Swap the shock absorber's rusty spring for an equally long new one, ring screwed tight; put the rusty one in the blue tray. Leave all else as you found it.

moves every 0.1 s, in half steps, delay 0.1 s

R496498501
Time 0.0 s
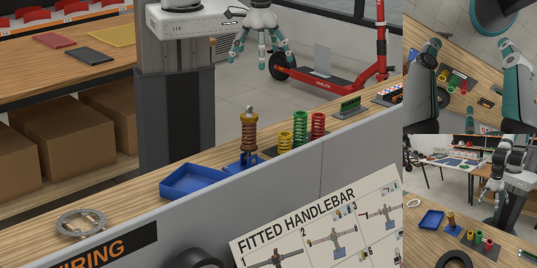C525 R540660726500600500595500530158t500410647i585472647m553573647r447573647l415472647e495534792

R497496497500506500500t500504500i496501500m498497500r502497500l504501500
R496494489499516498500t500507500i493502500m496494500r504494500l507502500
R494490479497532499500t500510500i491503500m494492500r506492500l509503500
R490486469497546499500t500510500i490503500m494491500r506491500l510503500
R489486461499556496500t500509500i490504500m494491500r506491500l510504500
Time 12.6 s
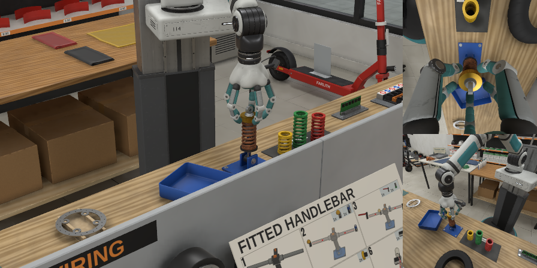C525 R528680660500600500459500409057t500464646i535489647m522530646r479529646l465489647e502566745

R496496501500604500500
R496498501499604498500
R497498503499604498500
R499498503500604500500
R498498501500602500500
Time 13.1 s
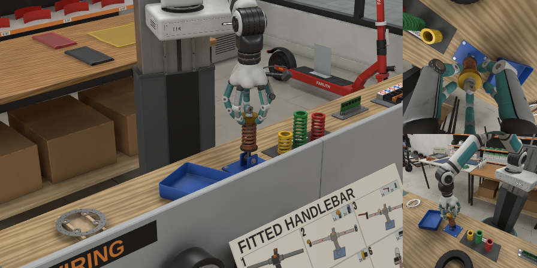C525 R528679660500600500403500474057t500464646i535489647m522530646r479529646l465489647e501566745

R498498501500602500500
R496498501500604500500
R497498503500602500500
R499498503500572500500
R498498501500530500500
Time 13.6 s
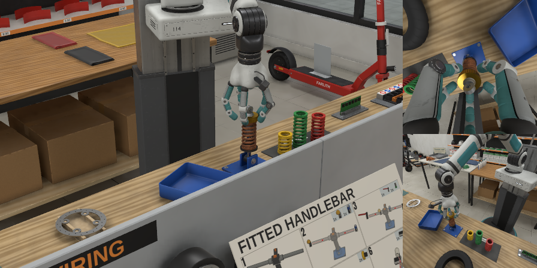C525 R528680660500600500429500570057t500464646i535489647m522530646r479529646l465489647e502566745

R498498501
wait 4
R499498503
hold
hold
Ri499500500l501500500
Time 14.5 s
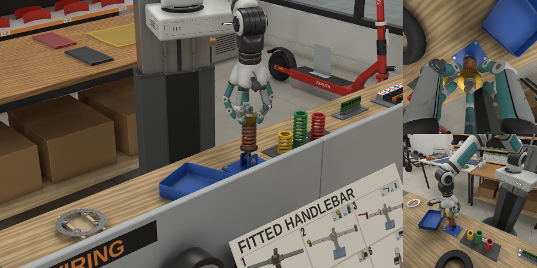C525 R528679660500600500434500575057t500464646i535489647m522530646r479529646l465489647e502566745

Rt500503501i496501500m498497501r502497501l505502500
Rt500504501i495501500
Rt500504500i495502500m497496500r503496500l505502500
Rt500506500i495502500m496495500r504495500l506502500
Rt500506500i495502500m496495500r504495500l505502500
Rt500505500i495502500m497496500r503496500l506502500
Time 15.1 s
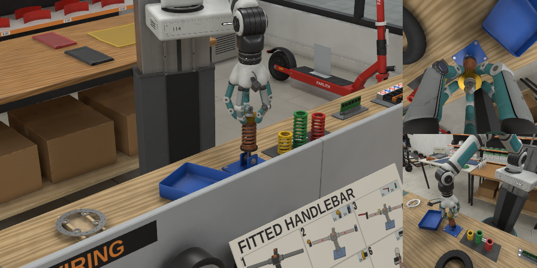C525 R528679660500600500434500575046t500469647i529491647m518525647r482525647l471491647e502566745

Rt500500499i500500499m499499499r504495499l501500499
Rt500508496i489503495m493491495r507491495l512503495
Rt500518491i476507487m485480487r514480487l524507486
Rt500527486i466511478m479471479r520472478l534511478
R498496501499468498500t500526486i466511478m480472479r520472478l534511478
R496496501499426498500l534510478
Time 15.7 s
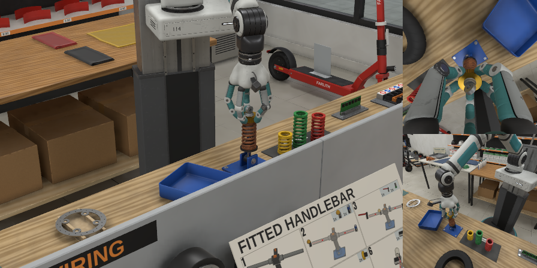C525 R528680660500600500434500575039t500472646i527491646m516523646r484522646l473492646e502566745

R496496501500402500500i467511479
R498496501500396500500m481472479
R499496503500394500500
R499496503500394500500
R499496503500396500500
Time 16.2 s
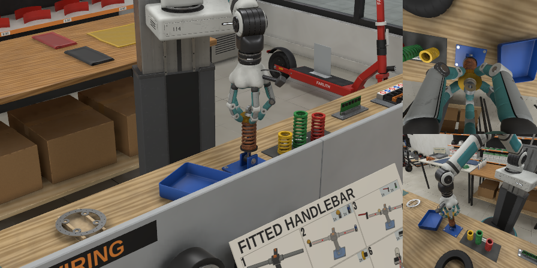C525 R528680660500600500400500498039t500472646i527491646m516523646r484522646l474492646e502566745

R499496503499396498500
R499496503499394498500m482471479l534509478
R499496503500394500500
R499496503500396500500
R499496503500396500500
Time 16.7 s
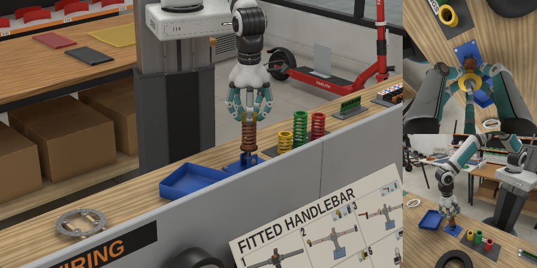C525 R528680660500600500447500415039t500472646i527491646m516523646r484522646l474492646e502566745

R499496503500394500500
R499496503500394500500
R499496503500396500500
R497496503500396500500
R497496503500394500500
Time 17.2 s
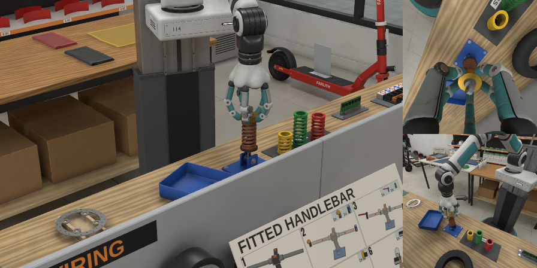C525 R528680660500600500542500409039t500472646i527491646m516523646r484522646l474492646e502566745

R497496503500394500500m483470479
R497496503500396500500
R497496503500396500500
R497496503500394500500
R497496503500394500500
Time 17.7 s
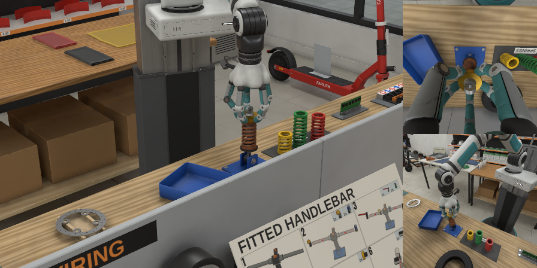C525 R528679660500600500599500486039t500472646i527491646m516523646r484522646l474492646e502566745

R497496503500396500500
R497496503500396500500
R497496503500394500500
R497496503500394500500
R497496503500396500500l534508478
